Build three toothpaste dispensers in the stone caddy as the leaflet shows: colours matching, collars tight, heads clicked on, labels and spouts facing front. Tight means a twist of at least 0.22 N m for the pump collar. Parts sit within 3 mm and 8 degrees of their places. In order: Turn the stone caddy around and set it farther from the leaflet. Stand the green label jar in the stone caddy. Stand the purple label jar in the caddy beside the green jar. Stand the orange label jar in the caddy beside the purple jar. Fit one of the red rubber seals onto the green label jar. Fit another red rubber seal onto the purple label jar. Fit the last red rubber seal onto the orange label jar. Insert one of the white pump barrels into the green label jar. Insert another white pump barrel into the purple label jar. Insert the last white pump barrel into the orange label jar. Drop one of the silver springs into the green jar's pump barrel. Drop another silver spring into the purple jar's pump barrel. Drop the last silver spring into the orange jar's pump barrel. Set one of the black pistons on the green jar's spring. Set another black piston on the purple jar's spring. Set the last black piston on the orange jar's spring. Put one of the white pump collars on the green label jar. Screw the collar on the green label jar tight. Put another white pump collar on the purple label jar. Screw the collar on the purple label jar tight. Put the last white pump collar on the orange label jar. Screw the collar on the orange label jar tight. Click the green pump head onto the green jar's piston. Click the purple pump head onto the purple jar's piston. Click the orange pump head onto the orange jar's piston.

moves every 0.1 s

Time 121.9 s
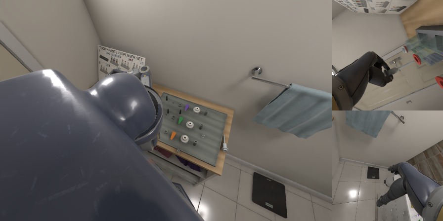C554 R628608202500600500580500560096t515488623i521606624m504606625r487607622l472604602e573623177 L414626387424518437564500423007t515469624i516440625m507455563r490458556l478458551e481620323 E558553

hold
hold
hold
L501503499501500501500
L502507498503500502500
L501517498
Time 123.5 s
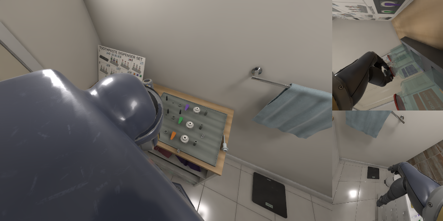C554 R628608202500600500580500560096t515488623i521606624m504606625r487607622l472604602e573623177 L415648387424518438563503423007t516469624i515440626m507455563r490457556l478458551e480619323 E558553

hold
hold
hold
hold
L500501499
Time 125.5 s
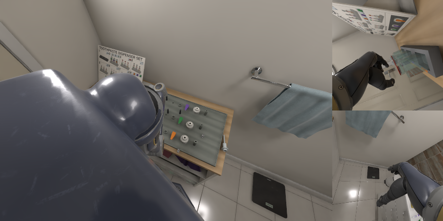C554 R628608202500600500580500560096t515488623i521606624m504606625r487607622l472604602e573623177 L440642376413534465537500407026t515481624i515425626m506456573r490459563l478461557e485632293 E558553

L557500473501522487500r500500502l501500502
L557500472500523486500
L557501472499524485500r500501501l501500501
L556502473497526485500l500500501
L555502474495527485500
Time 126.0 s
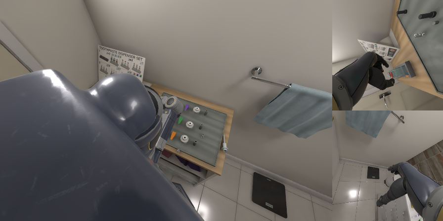C554 R628608202500600500580500560096t515488623i521606624m504606625r487607622l472604602e573623177 L473643363418557505490495401025t515481624i515425626m506457574r490459566l479461559e477633268 E558553

L555502474493527485500
L555503474492527485500
L554504475490527486500
L554504476489528487500
L555504476487528488500
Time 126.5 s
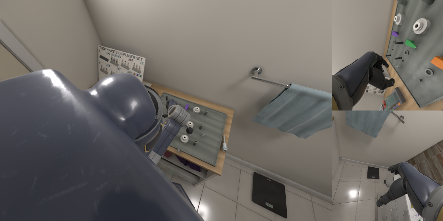C554 R628608202500600500580500560096t515488623i521606624m504606625r487607622l472604602e573623177 L504645349446578531440490421025t515481624i515425626m506457574r490460566l478461559e469630259 E558553

L555504476486528490500
L555505477486527492500
L555506478485527493500
L556506478484526495500
L556506478485525497500
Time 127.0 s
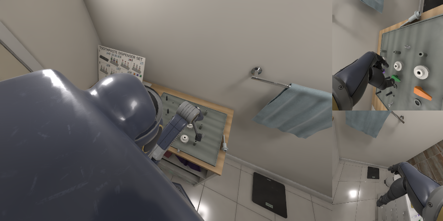C554 R628608202500600500580500560096t515488623i521606624m504606625r487607622l472604602e573623177 L536649336474592528408484465025t515481624i515425626m506457574r490460566l478461559e475633271 E558553

L556506479486524498500
L557507479486523500500
L557507479487522501500
L557507478488520502500
L556508478489517502500
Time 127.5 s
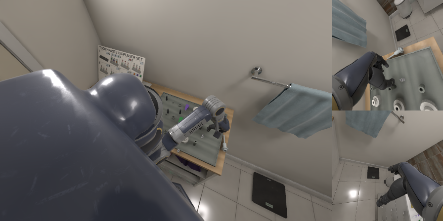C554 R628608202500600500580500560096t515488623i521606624m504606625r487607622l472604602e573623177 L568653323481597514403480512025t515481624i515425626m506457574r490460566l478461559e492632292 E558553

L555509479491514502500e537486532
L547510482495509501500
L535511487498503500500
L520507492
L507502498
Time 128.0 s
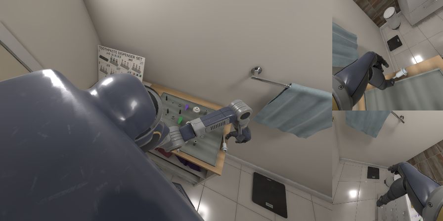C554 R628608202500600500580500560096t515488623i521606624m504606625r487607622l472604602e573623177 L590658313480598508406479528025t515481624i515425626m506457574r490460566l478461559e506626301 E558553

hold
hold
hold
hold
hold
L498500501
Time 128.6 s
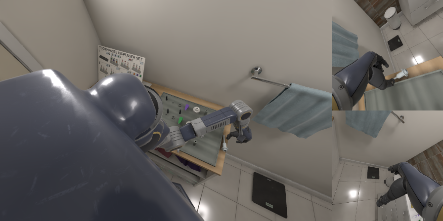C554 R628608202500600500580500560096t515488623i521606624m504606625r487607622l472604602e573623177 L590658314481598508406479527025t515481624i515425626m506457574r490460566l478461559e506626301 E558553

hold
hold
L495511496t500499500i500502500
L491522491501501500500t500496500i500506500
L490525489502501499500
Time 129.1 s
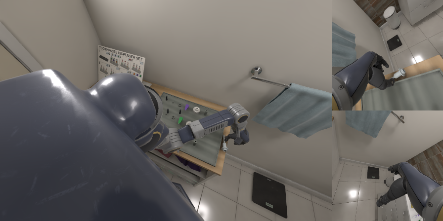C554 R628608202500600500580500560096t515488623i521606624m504606625r487607622l472604602e573623177 L588663312481598508406479528023t515480624i515427626m506457574r490460566l478461559e503628299 E558553

L491523490502501499500t500496500
L493521495t500499500i500503499
L495518500t500495499i500507498m500500499r500500499l501500499
L496513501t500499500i500502500m500499500r500500501l501500500
L497509501t500496500i500504500m500500499r500500499l500500499
